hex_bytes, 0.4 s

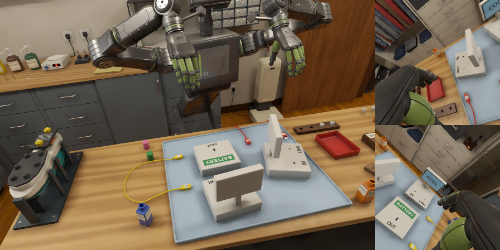R -21 291 681, 0 100 1, 32 1 -95, 96, tips 15 -12 123, 21 106 124, 4 106 125, -13 107 122, -28 104 102. L 316 336 803, 0 100 1, -33 -1 94, 96, tips 15 12 123, 21 -106 124, 4 -106 125, -13 -107 122, -28 -104 102. Base. Camera 612, -5 57 82, 100 9 0

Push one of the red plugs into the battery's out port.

84E7967CD7E97F07FF0008008008008008008008008008008008008008008008007B58657E58178118000008008008008008008008008008008008008008008008007E780780D
